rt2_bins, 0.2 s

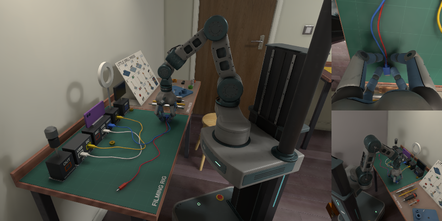R 240 -322 827, -1 -2 -100, 27 -96 2, 37, tips 0 -27 158, 27 0 158, 0 28 157, -28 0 158. Base. Camera 551 588 1361, -29 -84 -46, -95 32 0

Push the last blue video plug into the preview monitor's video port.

0 128 128 128 125 129 128 196 128 128 128 128 128 128 128 128 128 129 128 128 128 128 128
